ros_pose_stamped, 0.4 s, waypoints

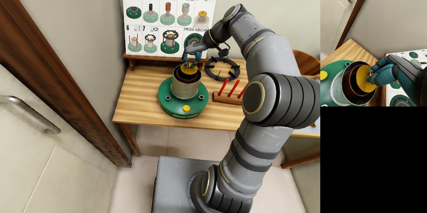R 497 93 954, -1 0 -100, 20 98 0, 6, tips 13 30 105, 18 50 106, 3 47 105. Base. Head 6 56. Camera 10 166 1364, 55 6 -83, 10 -99 0
pose: {position: {x: 0.4975, y: 0.0932, z: 0.9540}, orientation: {x: -0.103, y: -0.995, z: 0.002, w: 0.003}}
gripper: {position: 0.0057}
thumb: {thumb_x: 0.0129, thumb_y: 0.0302, thumb_z: 0.1047}
index: {index_x: 0.0183, index_y: 0.0498, index_z: 0.1057}
middle: {middle_x: 0.0031, middle_y: 0.0472, middle_z: 0.1046}
base: {forward: 0.0000, left: 0.0000, turn_left: 0.000}
head: {pan: 0.103, tilt: 0.983}

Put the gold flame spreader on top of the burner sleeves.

pose: {position: {x: 0.4995, y: 0.1003, z: 0.9525}, orientation: {x: -0.094, y: -0.996, z: -0.002, w: 0.003}}
gripper: {position: 0.0000}
thumb: {thumb_x: 0.0149, thumb_y: 0.0420, thumb_z: 0.1007}
index: {index_x: 0.0174, index_y: 0.0417, index_z: 0.1031}
middle: {middle_x: 0.0036, middle_y: 0.0449, middle_z: 0.1042}
base: {forward: 0.0001, left: -0.0001, turn_left: -0.001}
head: {pan: 0.104, tilt: 0.983}
